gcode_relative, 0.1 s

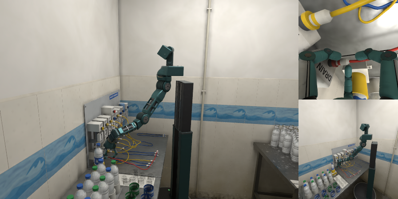R 578 156 81, 19 4 -98, -38 93 -3, 35, tips 0 -27 137, 23 13 137, -21 12 136. Base. Camera 557 1589 849, -21 -96 -20, -98 22 1

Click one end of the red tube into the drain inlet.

G91 G1 X-2.2 Y-0.2 Z5.3 A0.0 B0.0 C0.0 S39.4
